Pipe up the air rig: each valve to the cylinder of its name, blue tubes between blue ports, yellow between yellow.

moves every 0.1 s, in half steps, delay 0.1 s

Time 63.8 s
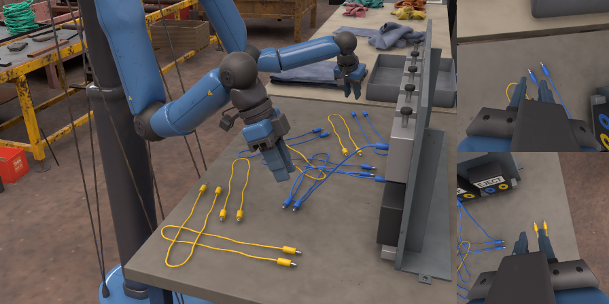C527 R523620455539590482458500409024e450610510 L609649641525590535581501441027e514604623

R411522463 L543526493502452499500
R412522465500502504500 L536522494502456499500
R419520466500504504500 L526516494499468498500
R429518469502504504500 L514510497499480498500
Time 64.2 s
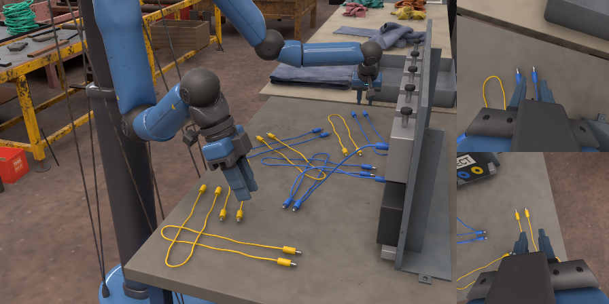C527 R501626445535592483455500410024e442611514 L619655639510589544597500478027e536590619

R448512478 L506504498
R467508488
R484504493
hold
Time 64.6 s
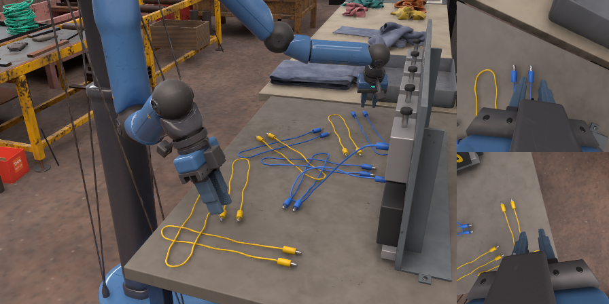C527 R491628441534592483454500411024e440611514 L621656639508589545599500484027e538588619

hold
R500498500501500502500
hold
R500500500 L498500501
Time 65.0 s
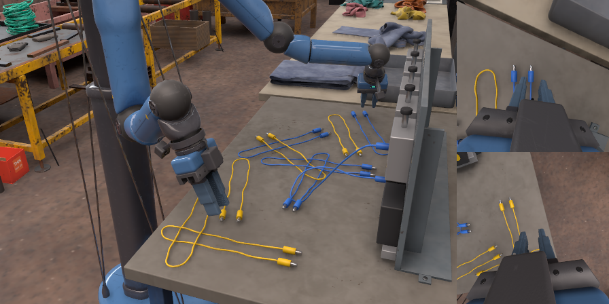C527 R491628441534593483454500411024e440611514 L621656639508589545599500483027e538588619

hold
L499508503
L500516504
L499526509498502501500
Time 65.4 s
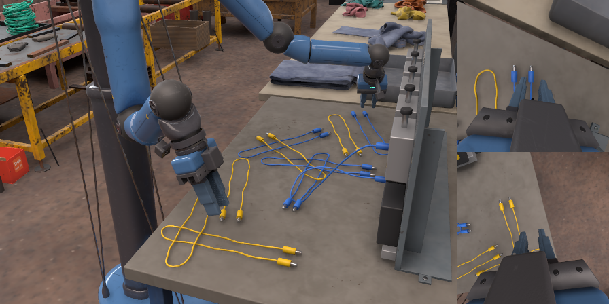C527 R491628441533593483454500411024e440611514 L620658639508589545599500483027e538588619

L500534511
L499534509498502501500
L499526507
L500518504
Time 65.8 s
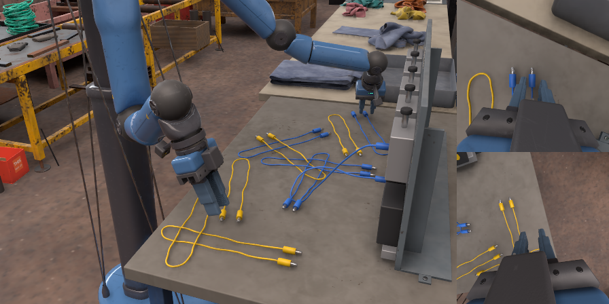C527 R491628441533593483454500411024e440611514 L620665641508590543598500482027e540586620

L501510502500500500473
hold
hold
hold
